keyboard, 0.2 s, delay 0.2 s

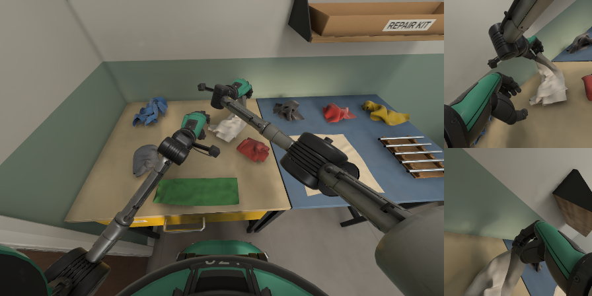R 85 397 604, 29 85 45, 46 -53 71, 0, tips 16 49 120, 22 56 125, 4 54 124, -13 50 122, -28 52 109. L -66 415 414, 13 83 54, -18 55 -81, 41, tips 15 -19 124, 21 -75 125, 4 -75 125, -13 -76 122, -28 -78 109. Base. Head 0 46. Camera 1299, 0 79 61, 100 0 0

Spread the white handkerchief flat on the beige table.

L> d24 f9 w3 i2 e3 x1
